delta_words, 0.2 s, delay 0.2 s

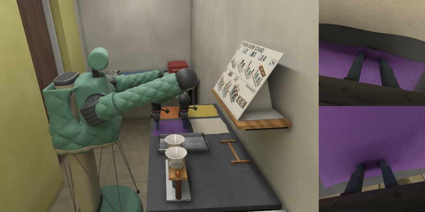R -58 793 1545, 0 100 0, -5 0 -100, 34. L 144 793 1535, 0 100 0, -4 0 -100, 34. Base. Camera 1626, -2 38 93, 100 6 0

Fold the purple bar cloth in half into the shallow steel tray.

R down 3 tipaway 0 close 4 L left 1 down 3 tipaway 0 close 3 B500500500
